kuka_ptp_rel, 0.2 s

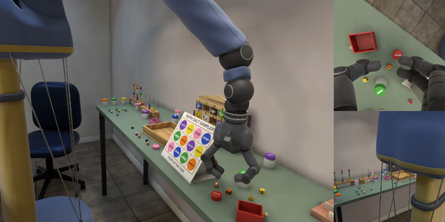R joints 62 99 -113 73 -41 17 -34, 230 -1043 81, 0 0 -100, -25 97 0, 33, tips 0 -29 159, 15 27 160, -15 27 160. Torso joints 917. Base. Camera -338 -1343 442, 68 68 -26, 72 -70 4

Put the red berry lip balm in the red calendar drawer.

PTP_REL {A1 -0.60, A2 -0.10, A3 0.34, A4 0.63, A5 0.17, A6 -0.39, A7 -2.76}
GRIP(33.2)
